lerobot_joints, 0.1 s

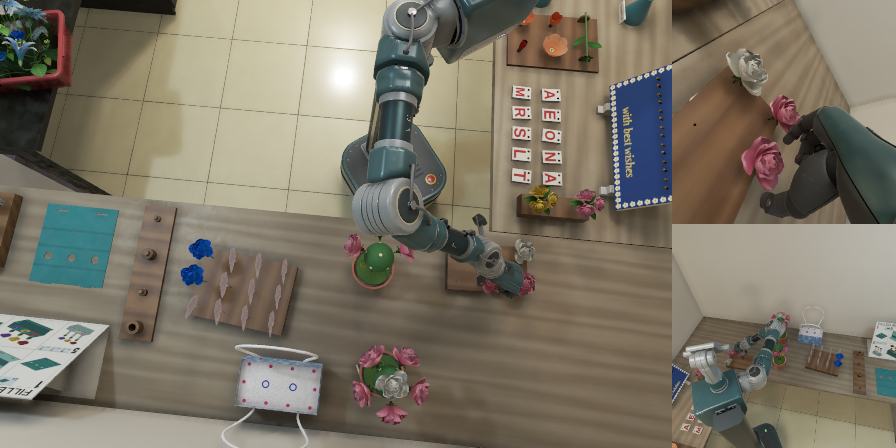R joints 91 39 -135 94 28 -15 47, 578 -133 87, 25 -17 -95, 55 84 -1, 42, tips 15 8 124, 15 86 125, 6 44 75, -10 40 66, -21 39 60. Torso joints 830. Base. Camera 467 -546 1238, -20 11 -97, 49 87 0
{"j1.pos": 91.5, "j2.pos": 39.2, "j3.pos": -135.0, "j4.pos": 93.9, "j5.pos": 28.0, "j6.pos": -15.2, "j7.pos": 46.6, "grip.pos": 44, "thumb_x.pos": 14.8, "thumb_y.pos": 7.6, "thumb_z.pos": 124.4, "index_x.pos": 14.9, "index_y.pos": 85.9, "index_z.pos": 125.3, "middle_x.pos": 5.9, "middle_y.pos": 43.5, "middle_z.pos": 74.6, "ring_x.pos": -10.1, "ring_y.pos": 40.0, "ring_z.pos": 66.0, "little_x.pos": -20.8, "little_y.pos": 39.1, "little_z.pos": 59.7, "t1.pos": 829.5, "forward.pos": 0.0, "left.pos": 0.0, "turn_left.pos": 0.0}

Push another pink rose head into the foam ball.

{"j1.pos": 86.9, "j2.pos": 39.5, "j3.pos": -131.7, "j4.pos": 92.4, "j5.pos": 25.0, "j6.pos": -16.2, "j7.pos": 46.7, "grip.pos": 44, "thumb_x.pos": 14.8, "thumb_y.pos": 7.0, "thumb_z.pos": 124.2, "index_x.pos": 14.9, "index_y.pos": 86.3, "index_z.pos": 125.3, "middle_x.pos": 5.9, "middle_y.pos": 44.2, "middle_z.pos": 74.1, "ring_x.pos": -10.4, "ring_y.pos": 40.1, "ring_z.pos": 65.9, "little_x.pos": -20.4, "little_y.pos": 39.2, "little_z.pos": 59.8, "t1.pos": 829.6, "forward.pos": 0.1, "left.pos": 0.1, "turn_left.pos": 0.0}
